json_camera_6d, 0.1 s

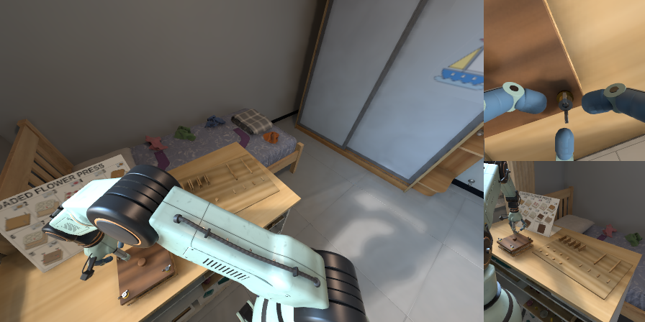R -450 343 615, 1 72 69, -94 -24 26, 36, tips 0 -26 132, 22 13 132, -23 13 133. Base. Camera 751, 0 -72 -70
{"arm": {"position": [-0.450, 0.343, 0.615], "rotation": [-0.350, 0.652, -0.673, -0.937, -0.237, 0.258], "gripper": 0.036, "thumb": [0.000, -0.026, 0.132], "index": [0.022, 0.013, 0.132], "middle": [-0.023, 0.013, 0.133]}, "base": [0.000, 0.000, 0.000]}

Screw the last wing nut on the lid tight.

{"arm": {"position": [-0.450, 0.345, 0.618], "rotation": [0.124, 0.691, -0.712, -0.992, 0.093, -0.082], "gripper": 0.037, "thumb": [0.000, -0.026, 0.132], "index": [0.023, 0.013, 0.132], "middle": [-0.023, 0.014, 0.132]}, "base": [0.000, 0.000, 0.000]}
